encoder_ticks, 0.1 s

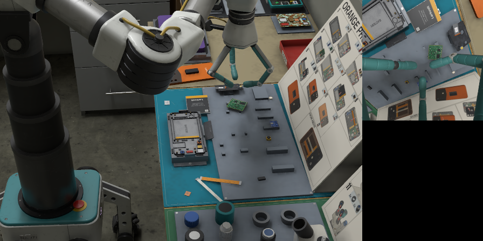R joints 65 37 -80 109 69 -92 36, 535 -105 79, 0 0 -100, 82 57 0, 29, tips 0 -19 167, 19 11 167, -19 11 167. Torso joints 389. Base. Camera 343 -1325 958, 3 78 -62, 100 -5 0
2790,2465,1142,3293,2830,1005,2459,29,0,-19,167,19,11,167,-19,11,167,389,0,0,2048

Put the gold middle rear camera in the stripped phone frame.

2810,2487,1134,3250,2847,1028,2316,21,0,-15,167,15,9,167,-15,8,167,389,0,0,2048
